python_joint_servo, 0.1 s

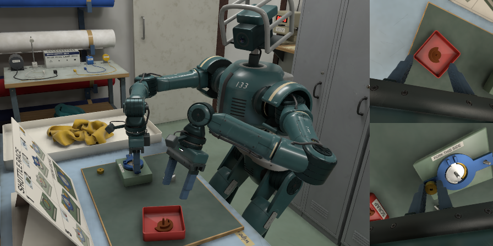R joints 87 6 -84 72 -94 93 85, 503 22 80, 0 1 -100, -33 -94 -1, 22. L joints 80 60 -66 111 -107 95 55, 495 289 152, 36 5 -93, 14 -99 0, 70. Torso joints 326. Base. Camera 847 957 659, -45 -80 -39, -88 48 3
right.servo_j([1.521, 0.113, -1.475, 1.254, -1.637, 1.630, 1.476])
right.gripper.move(0.022)
left.servo_j([1.400, 1.040, -1.147, 1.932, -1.867, 1.651, 0.954])
left.gripper.move(0.070)
torso.move(0.326)
base.move(0.000, 0.000, 0.000)

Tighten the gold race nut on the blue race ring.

right.servo_j([1.517, 0.110, -1.467, 1.245, -1.644, 1.637, 1.953])
right.gripper.move(0.013)
left.servo_j([1.400, 1.039, -1.148, 1.931, -1.867, 1.651, 0.954])
